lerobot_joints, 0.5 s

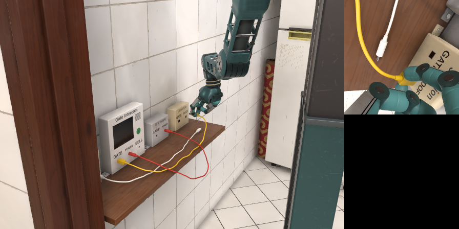R joints 63 20 66 -7 -94 -45, 315 -384 75, 47 -16 -87, 82 -28 50, 24, tips 0 30 107, 11 6 149, -16 9 152. Torso joints 795. Base. Camera 12 959 611, 28 -89 -36, -96 -29 -1
{"j1.pos": 63.4, "j2.pos": 20.5, "j3.pos": 65.8, "j4.pos": -7.0, "j5.pos": -93.7, "j6.pos": -44.8, "grip.pos": 16, "thumb_x.pos": 0.0, "thumb_y.pos": 29.8, "thumb_z.pos": 106.6, "index_x.pos": 10.7, "index_y.pos": 6.2, "index_z.pos": 149.0, "middle_x.pos": -15.8, "middle_y.pos": 9.1, "middle_z.pos": 151.9, "t1.pos": 795.3, "forward.pos": 0.0, "left.pos": 0.0, "turn_left.pos": 0.0}

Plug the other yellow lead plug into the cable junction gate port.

{"j1.pos": 62.6, "j2.pos": 22.1, "j3.pos": 63.4, "j4.pos": -7.5, "j5.pos": -92.4, "j6.pos": -48.3, "grip.pos": 6, "thumb_x.pos": 0.0, "thumb_y.pos": 29.5, "thumb_z.pos": 106.4, "index_x.pos": -6.6, "index_y.pos": -3.9, "index_z.pos": 136.5, "middle_x.pos": 5.1, "middle_y.pos": -3.4, "middle_z.pos": 139.4, "t1.pos": 795.3, "forward.pos": 0.0, "left.pos": 0.0, "turn_left.pos": 0.0}
